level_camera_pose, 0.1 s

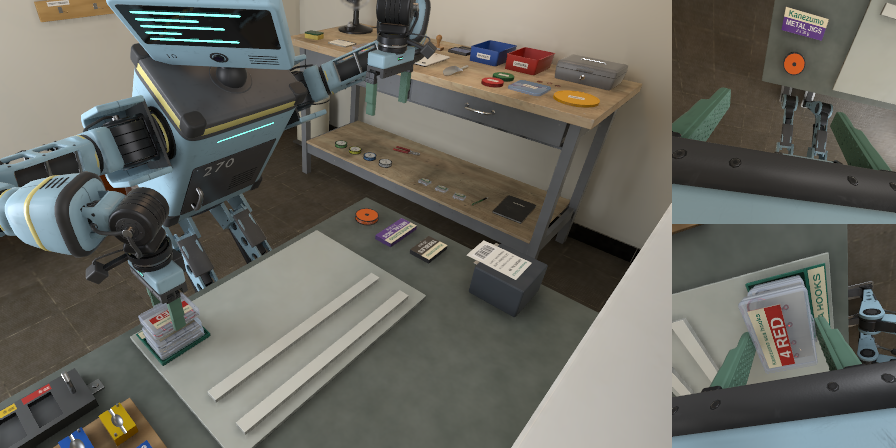R -291 603 575, 1 100 1, -72 0 70, 64. L 129 370 1025, 0 100 0, -69 0 -72, 110. Base. Camera 687, 1 57 82, 100 -2 0
R427651394501600501428500570064 L532593506500600500431500428110 B500500500

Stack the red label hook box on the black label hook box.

R427652394501600501428500570061
